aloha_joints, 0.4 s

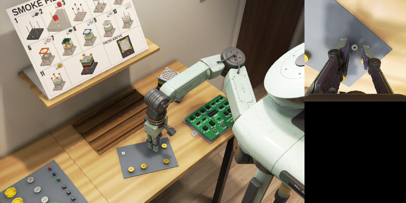R joints 38 104 -81 130 -73 88 -102, 538 173 33, 0 0 -100, 25 -97 0, 23. Torso joints 569. Base. Camera -129 732 1164, 54 -44 -71, -62 -78 1
[0.670, 1.819, -1.406, 2.270, -1.278, 1.534, -1.782, 0.19, 0.569, 0.000, 0.000, 0.000]

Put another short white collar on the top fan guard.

[0.669, 1.807, -1.431, 2.279, -1.304, 1.520, -1.778, 0.19, 0.569, 0.000, 0.000, 0.000]
